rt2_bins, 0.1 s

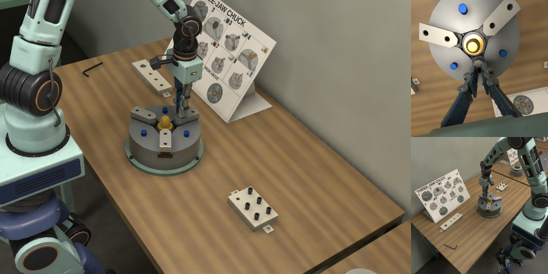R 442 0 134, 0 0 -100, 1 100 0, 11. Base. Camera -210 -955 1049, 47 59 -66, 82 -56 8

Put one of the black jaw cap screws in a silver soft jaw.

0 128 128 128 128 128 124 207 128 128 128
